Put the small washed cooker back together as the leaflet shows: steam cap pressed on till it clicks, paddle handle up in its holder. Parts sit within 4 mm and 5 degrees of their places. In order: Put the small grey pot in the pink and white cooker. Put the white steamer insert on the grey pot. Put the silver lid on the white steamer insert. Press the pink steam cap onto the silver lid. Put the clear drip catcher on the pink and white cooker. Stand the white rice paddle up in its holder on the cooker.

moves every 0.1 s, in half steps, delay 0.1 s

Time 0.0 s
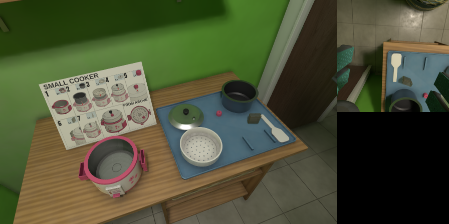C547 R624585349500600500400500491112e623475241

hold
B502500504
B507500516
B514500531
R494502505 B520501545
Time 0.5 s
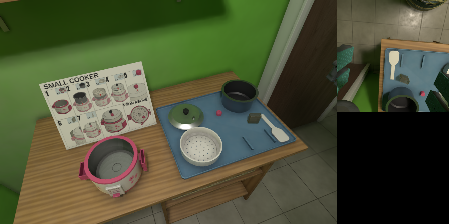C547 R617585353500600501401500487112e620475246

B525501556
B528502563
R497500499 B531502569
B532502569
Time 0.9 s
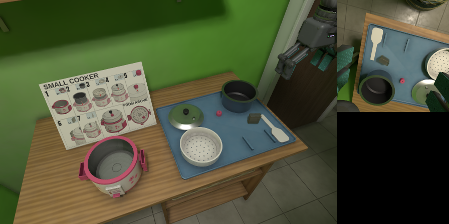C547 R582585369500600501405500468112e606475264

B531502568
B528502562
B523501551
B517501537
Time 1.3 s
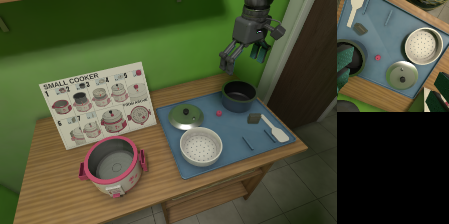C547 R545585378501600500413501451112e589475278

R505498497 B511501524
B505500510
R506498499
hold
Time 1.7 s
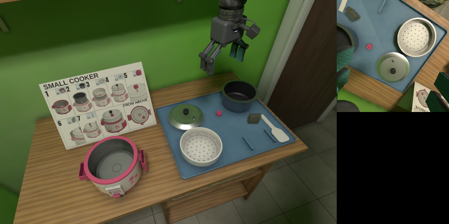C547 R537585379500600501415501447112e585475282

hold
hold
hold
hold
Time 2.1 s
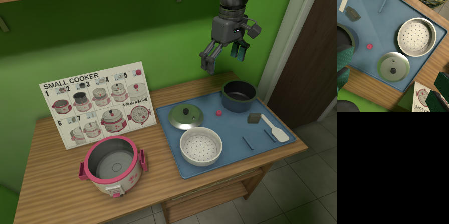C547 R537585379500600501415500447112e585475282

hold
R497500499
R494504501501500502500
R488506502503502505500
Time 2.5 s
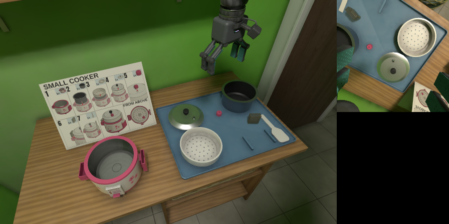C547 R537585379500600501415500447112e585475282

R481508503503504510500
R476510506504504512500
R470512507503504514500
R463514508504506516500
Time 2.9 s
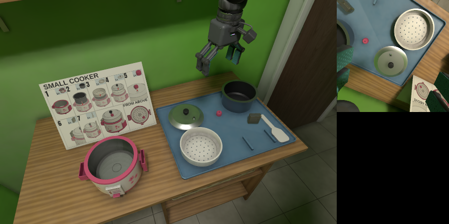C547 R532588380491600503414494450112e587475284

R459514508506508520500
R455514508507510521500
R453512509506512524500e526500525
R449512511508516528500e531502529
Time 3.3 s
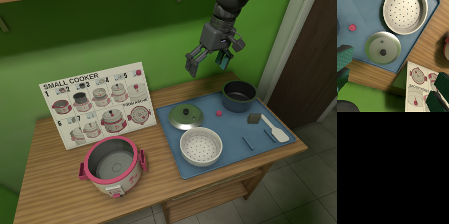C547 R522591382477597508412483456112e590475289

R448510514509518529500
R447506514507518530500
R447504514505522531500
R448502516506526533500
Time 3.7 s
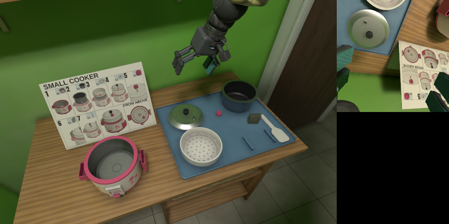C547 R510593385458589518412465468112e595476295

R451496519506528533500
R456492519506530533500
R463492519504532534500
R472490524503536532500
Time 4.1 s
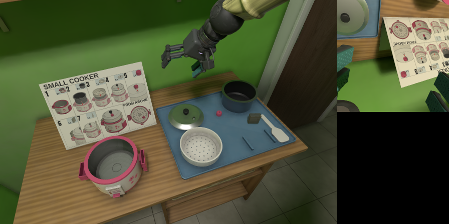C547 R500592390444576532418445486112e602478302

R482488525502538530500
R487488523501540531500
R497488524501542531500
R509492525499544528500e546520546
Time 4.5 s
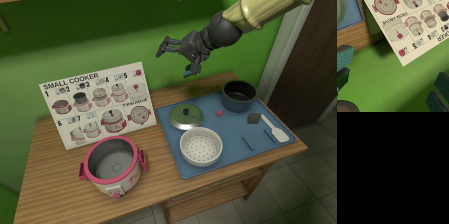C547 R498590395440563550431428509112e610481310

R518494522498546526500e544520545
R529496516499548523500e542520541
R539498514497548520500e541522539
R548504513495548516500e538524539
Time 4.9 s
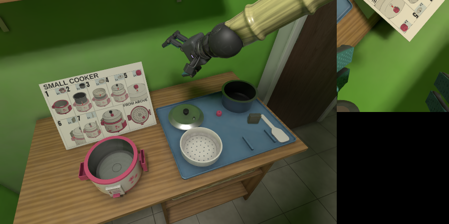C547 R504589399451554568453418531112e619485319

R558508515494550514500e538524539
R574508525491554514500e541526539
R591514536485560510500e545532542
R602524539479560507500e546536546
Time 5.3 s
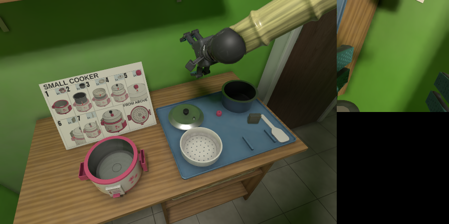C547 R520591405476556579479417552112e629491328

R597536530473556505500e547540547
R584544517468548503500e548544549
R566550506464538505500e547550547
R552550500463530508500e547548543
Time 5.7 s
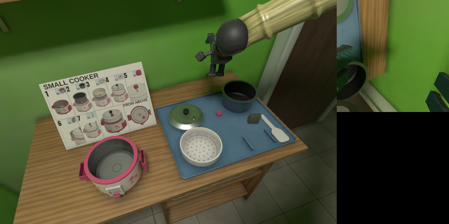C547 R539600409500573568505432573112e641501339

R545550495464528510500e546550541
R540546490464526510500e545550538
R538542487465522507500e542548532
R535538484467520506500e540546529
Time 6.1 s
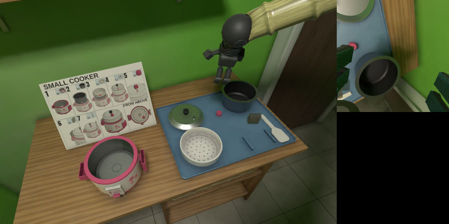C547 R548610407505589545524455586112e651512347

R529534482470518507500e538546525
R525530483470516507500e536542522
R522526482471514506500e533540519
R520522483473512505500e530536518
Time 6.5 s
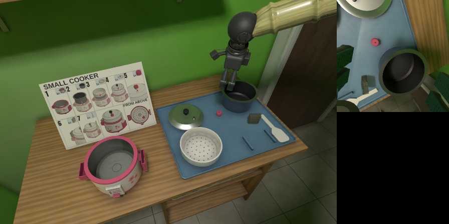C547 R554617403505597524537476590112e659522352

R517518484476510506500e528534515
R514514484480508506500e523530510
R512512485482508505500e520526508
R510508488486506503500e515522508
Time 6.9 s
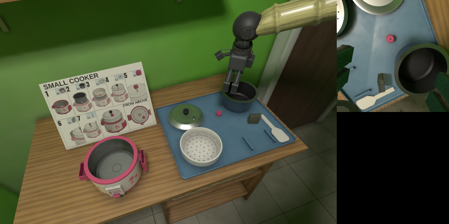C547 R558621400502600507544493589112e665528354

R506506490488504502500
R503504494490504503500
R502502495
hold
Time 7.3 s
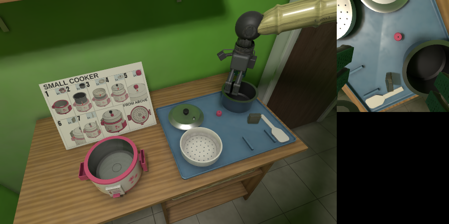C547 R559622398500600501547500588112e667531355

hold
hold
hold
R511518508498500501460
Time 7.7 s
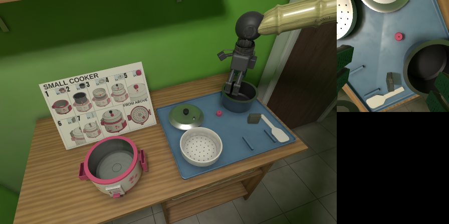C547 R559622398500600501547499588112e667531355

R521540518497500499460
R531560529499500498460
R536570533500502500460
R532560526500502500468
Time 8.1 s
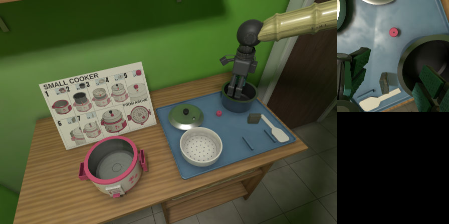C547 R565634404500600499547501588070e669538358

R523540517
R509518509
R501504502
hold
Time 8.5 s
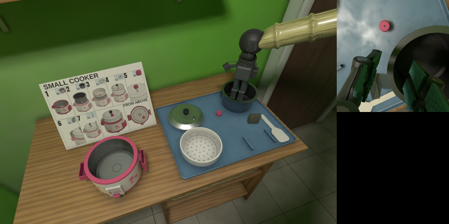C547 R568639407500600499547500588046e670540359

hold
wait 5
R497498499
hold
hold
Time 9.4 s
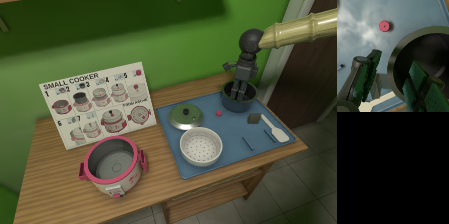C547 R568639406501600499547500588046e670540359

hold
R499508498
R497518499501498502500
R496528500
R496532500
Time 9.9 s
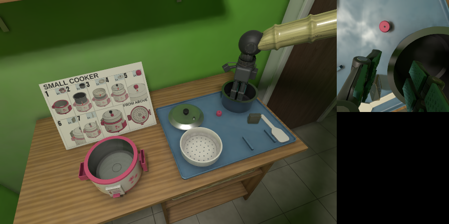C547 R568642406500600500546500589046e670541360

R497530499
R500526500
R500518500
R499510498
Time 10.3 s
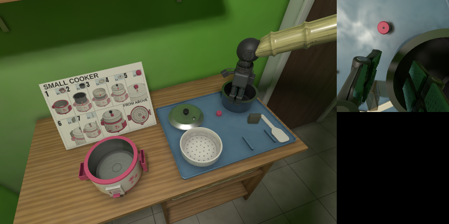C547 R568649407500600500546500589046e668543362

R499504498
hold
hold
R500500500500500500460
R499500498500500500460
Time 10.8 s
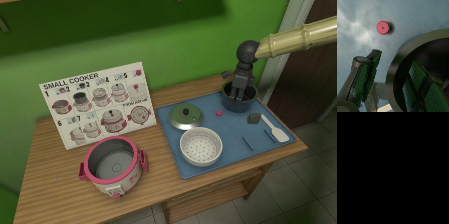C547 R568650407500600500546500589046e668543362

R499500498500500500460
R499498498500500500467
hold
hold
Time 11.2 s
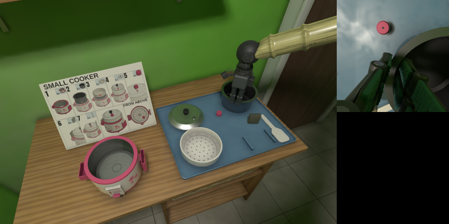C547 R568650407500600500546500589015e668543362

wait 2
R500490500
R497478499
R489462492
R477452483502496499500
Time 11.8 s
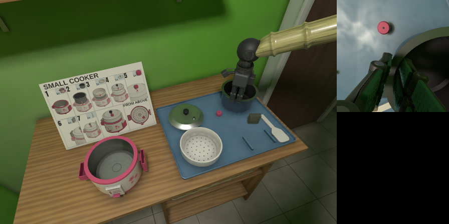C547 R567646406499600499547501588015e669542361

R456454467502492499500
R436462450502490499500
R422464442502488499500
R419464441500486500500
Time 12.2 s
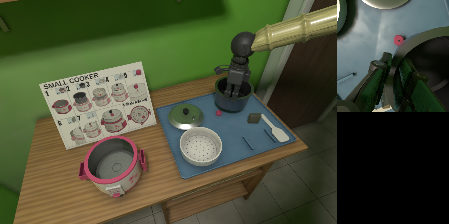C547 R554637397500600501540500592015e660534361

R421466440500486500500
R421468440500488500500
R421466440501488502500
R418464439501486502500
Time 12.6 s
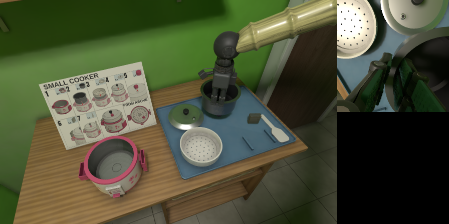C547 R537630383500600501530499595015e646527361

R419464441500488500500
R419466441500488500500
R419466441501486502500
R421466440501486502500
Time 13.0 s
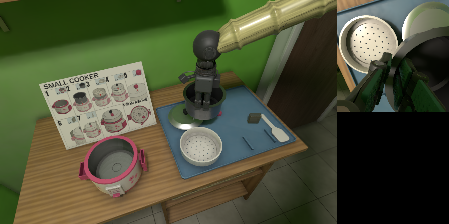C547 R519622370500600501521499598015e631520360

R421466440500488500500
R419466441500488500500
R419466441501486502500
R421468440501486502500
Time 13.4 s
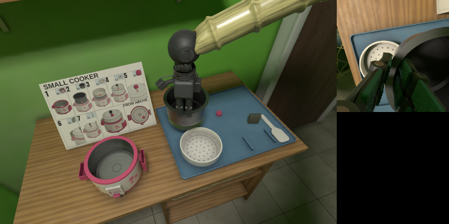C547 R502615357500600501511499599015e614515358

R421474440500488500500
R420480442500488500500
R420486442501488502500
R425490442501488502500
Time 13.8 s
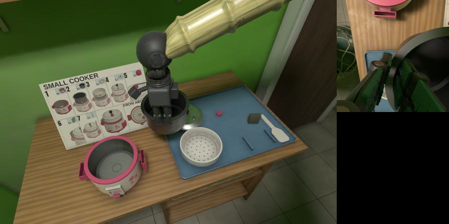C547 R484611344500600501501499600015e597512354

R424496441501488502500e421494478
R423504443501488502500e420496476
R423508443501488502500
R425512442500488500500
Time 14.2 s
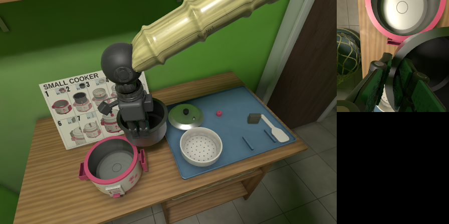C547 R467611331500600501492499600015e579512350

R425512442500488500500
R425514442501488502500
R428512445501490502500
R436510450501490502500
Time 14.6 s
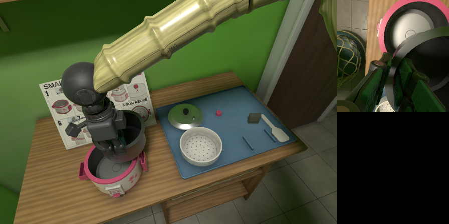C547 R451614319500600501483499599015e561516345

R452508464501492502500
R470504477501496502500e469502480
R486500491
hold
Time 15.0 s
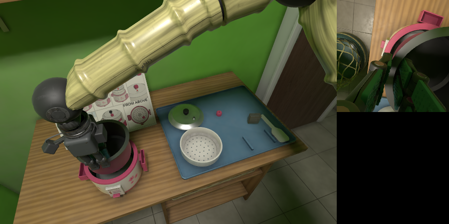C547 R443615313500600501479499598015e553517341

hold
hold
hold
R501500497503500501500
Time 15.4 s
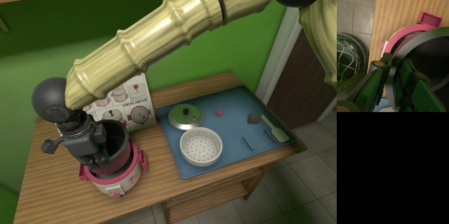C547 R443615313500600501479499598015e554517341

hold
R502500499
R502502499
R503506496
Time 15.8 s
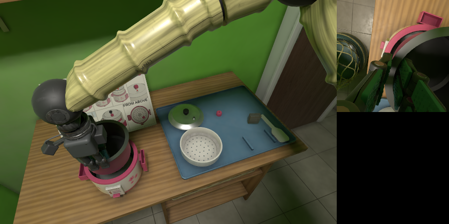C547 R444616313499600502479498598015e554517341

R504510495
R503514496
R502520499
R502530499
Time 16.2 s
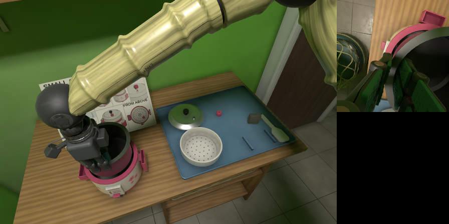C547 R444619312499600502480498598015e553518341

R502538499
R500546500
R500552500
R499552498
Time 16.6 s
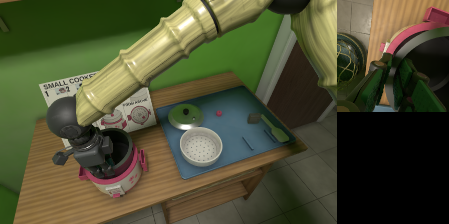C547 R444630312499600502480498598015e550522343

R499544498
R500534500
R502524499e490506498
R502512499e494500497
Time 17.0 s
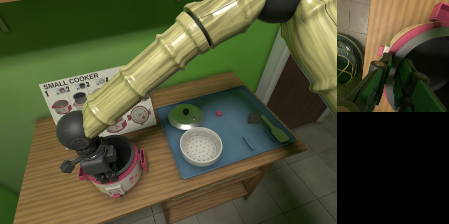C547 R444638312499600502479498598015e547525344

R500504500e496498497
R500500500e498500496
Re499500498
hold
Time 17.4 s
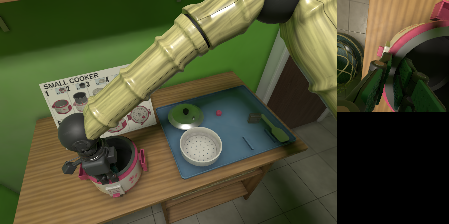C547 R444639312499600502479498598015e546525343

hold
hold
hold
R502500499
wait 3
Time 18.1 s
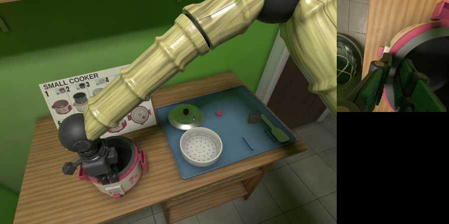C547 R445639312499600502479498598015e547525343

R500502500499500498519
hold
hold
hold
hold
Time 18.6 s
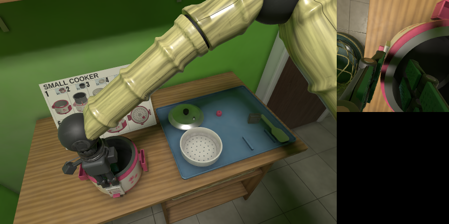C547 R445639312500600502479498598034e546525344

R500498500
hold
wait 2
R500490500
R502478499500500500504
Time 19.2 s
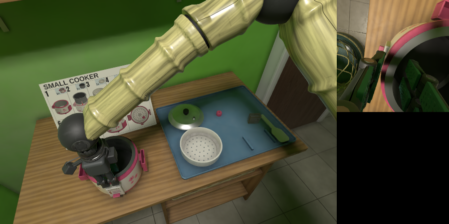C547 R444638312500600502479498598034e547525344

R510464502
R523458506
R550460514500502500500
R576466524500506500500e575464515
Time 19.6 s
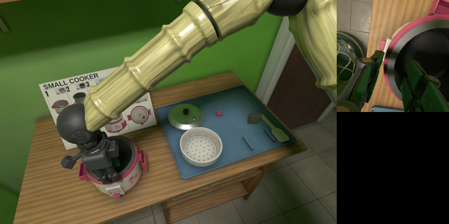C547 R450630314500600502480498598038e555520345

R591474527498506501500e588464517
R594484528498506501500
R591498527499506498500
R586512527499504498500
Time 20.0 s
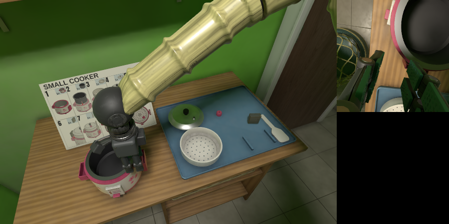C547 R470626320499600501485499599038e574514349

R584528526499504498500
R584538526499506498500
R581544525499506498500
R578544524499506498500e550502514
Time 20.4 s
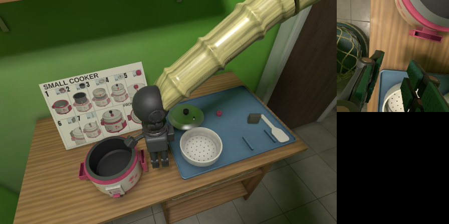C547 R489634326499600501488499599038e588514354

R579546522
R579546522500504500500
R580544524500506500500
R581544525499506498500
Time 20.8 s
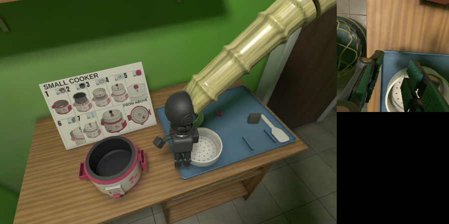C547 R506644331499600500492500600038e601516358

R576544524501504497500
R569540520502504499500
R550530514500504500500
R533518507
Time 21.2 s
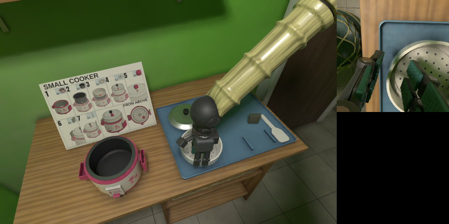C547 R521653336499600500495500600038e611519361

R513508504
R503502501
hold
hold
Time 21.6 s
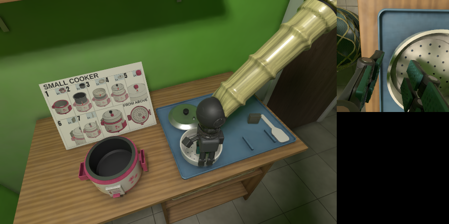C547 R523654336499600500496500600038e612519361

R499508498
R499516498501502497500
R499526498
R499530498
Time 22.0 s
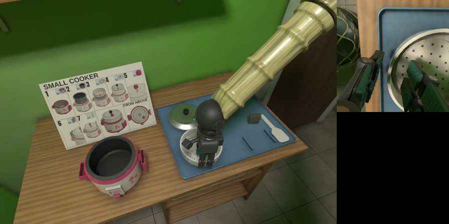C547 R523657336500600500496500600038e609520362

R501528497
R501524497
R499518498
R500510500
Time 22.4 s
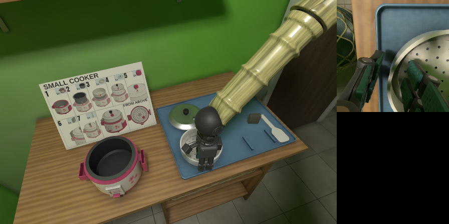C547 R523663336501600500497500600038e605522363

R500504500
hold
hold
R500500500500500500462
hold
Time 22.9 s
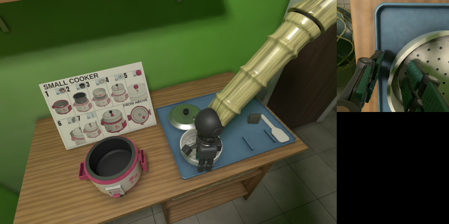C547 R523664336500600500496500600038e605522363

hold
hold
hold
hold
